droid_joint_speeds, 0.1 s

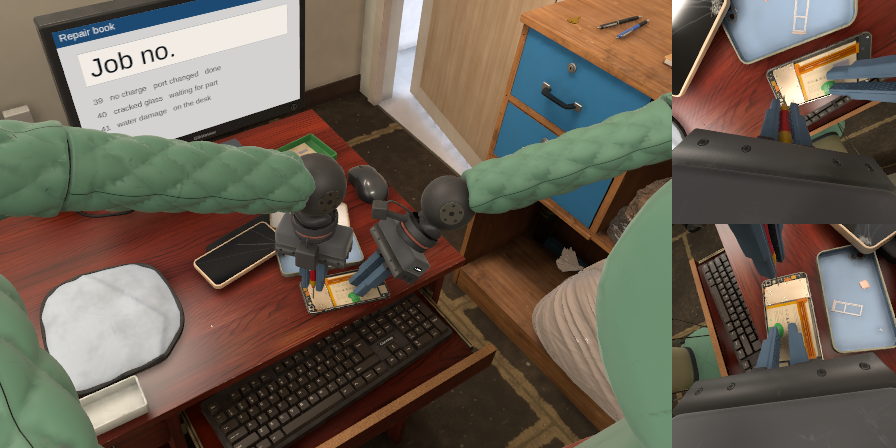R joints 79 64 -113 121 89 -26 -30, 608 -194 21, 15 66 -74, 97 -22 0, 13. L joints 94 14 -116 106 87 -65 -137, 630 -115 57, -1 1 -100, -75 -66 1, 13. Torso joints 663. Base. Camera 95 211 824, 58 -40 -71, -53 -85 4

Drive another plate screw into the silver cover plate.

[0.00, 0.00, 0.00, 0.00, 0.00, 0.00, 0.00, 0.88, 0.02, 0.00, 0.01, 0.02, 0.01, -0.01, 0.01, 1.00, 0.000, 0.000, 0.000, 0.00]
